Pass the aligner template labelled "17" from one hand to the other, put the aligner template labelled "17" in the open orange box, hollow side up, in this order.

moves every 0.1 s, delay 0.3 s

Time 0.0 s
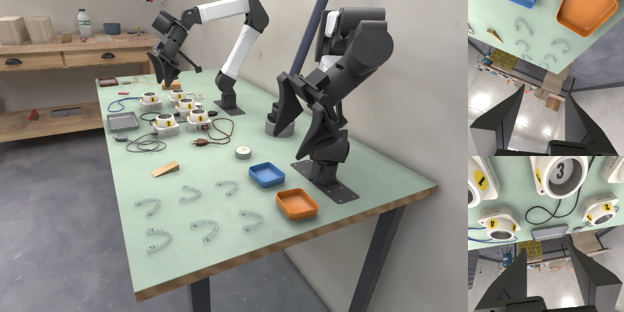C529 R433579519452579463556495417075 L522566374426564479544523413075

hold
R499498494499496503500 L493505496500500498500
R499495485497491507500 L481512490501500496500
R498493474496485511500 L468518485500499494500
R499492466495480513500 L458523482499499493500
R499492462495477514500 L452522480498499493500
R500491461494476514500 L449520477497498493489
R502493460495476514500 L448522477497498493500
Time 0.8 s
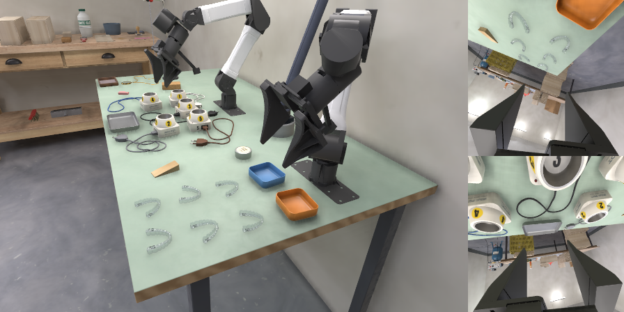C529 R432577513450573454567498426075 L514570370429568479545520413075

R503497459495477513500 L448519478496499493482
R504499460495477513500 L448518478496499494500
R505498461495478513500 L448520477497499494489
R508496462494478514500 L449524477497499494500
R510495461494478515500 L450527478497499494500
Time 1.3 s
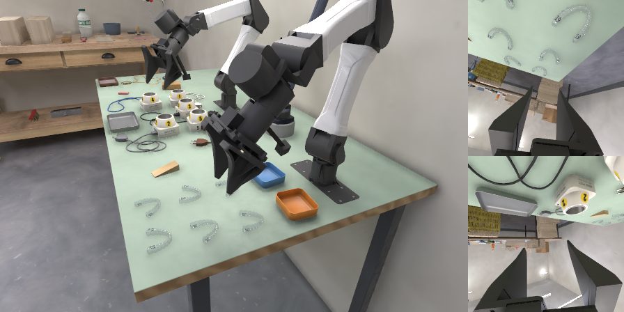C529 R432573496456559432587510452075 L493581362438575476548511413047

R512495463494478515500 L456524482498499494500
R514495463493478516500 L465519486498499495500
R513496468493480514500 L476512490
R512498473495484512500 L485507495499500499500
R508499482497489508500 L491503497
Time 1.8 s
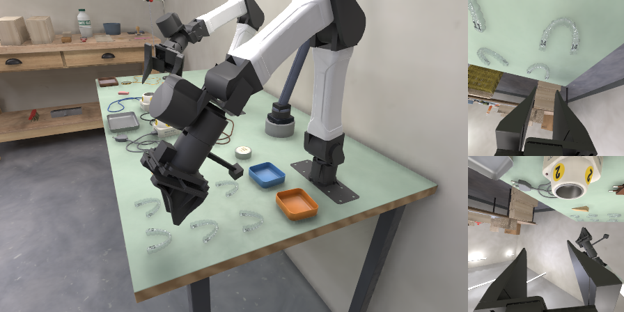C529 R435569478472543414594530484075 L470593352447580472549502413036

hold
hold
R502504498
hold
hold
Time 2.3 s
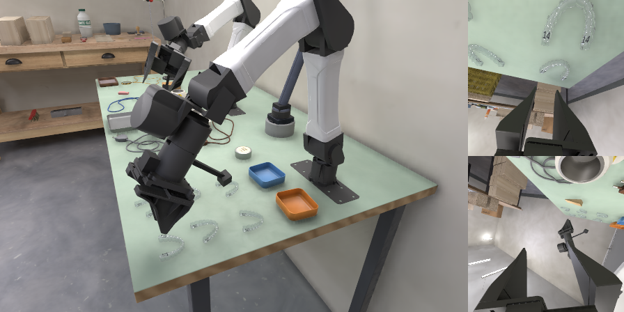C529 R438567467485532407589545501075 L465596350450582472549500413036

L504500492
L514501486498500501497
L523505479499501502500
L529510475500501501500
L525517477500501500500
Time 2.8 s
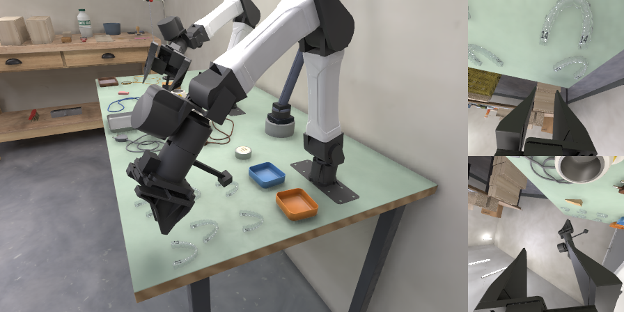C529 R438567467485532407589545501075 L466596348450582472549500413036

L515522484500501499500
L506522492501501499500
L502518497
L502514500
L502512500
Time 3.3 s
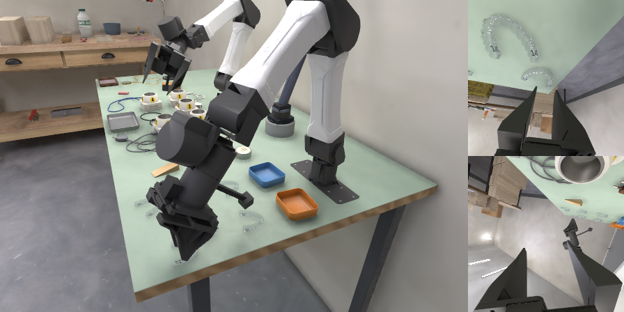C529 R438567467485532407589545501075 L475602339450582471549499413033

hold
hold
L502506501501500500500
hold
hold
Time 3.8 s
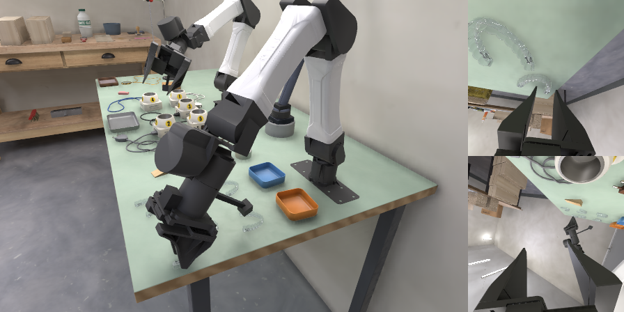C529 R438567467485532407589545501075 L475605338450582472548500413033

L499505497501500501492
L497504494500500501475
hold
hold
L498502496
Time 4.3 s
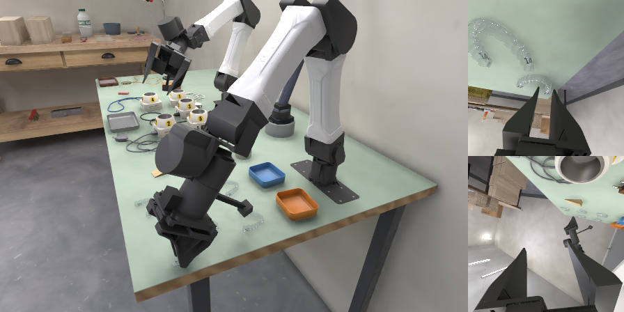C529 R438567467485532407589545501075 L475606338450582472549500413014

L498502496500501501497
hold
hold
hold
R508496493496495506500 L501490497499499500500
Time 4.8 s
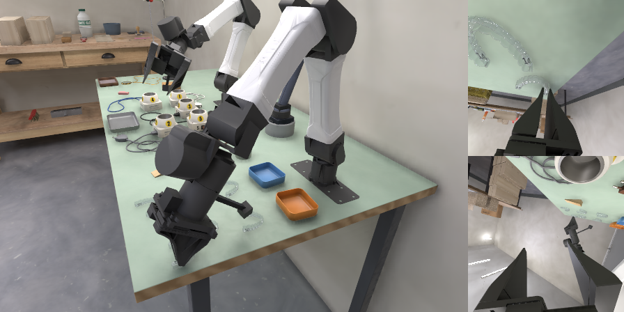C529 R438567467485532407589545501075 L475606338449582472548500412009

R515491486492490511500 L503478499500499501500
R521494479490485515500 L505464508504499502500
R523499474489483516500 L503454518509499504500
R524500471489482517500 L501449531516498506500
R525500471489481518500 L501452541522498507500
R526499473488481519500 L503458549526498507500
